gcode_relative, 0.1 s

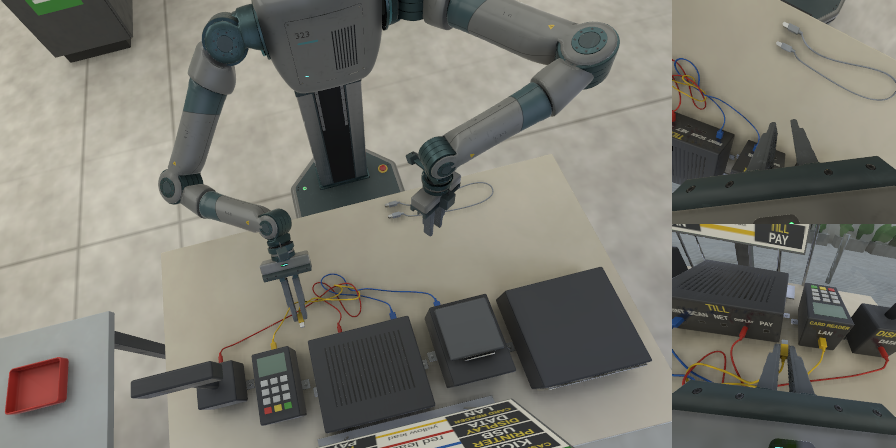R 690 -247 924, 82 0 -57, 0 -100 0, 14. L 568 156 1008, 20 0 -98, -51 85 -11, 26. Base. Camera 952 -88 2010, -42 0 -91, 22 97 -10

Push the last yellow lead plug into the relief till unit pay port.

T1 G91 G1 X1.3 Y2.3 Z-1.0 A0.0 B0.0 C0.0 S0.0
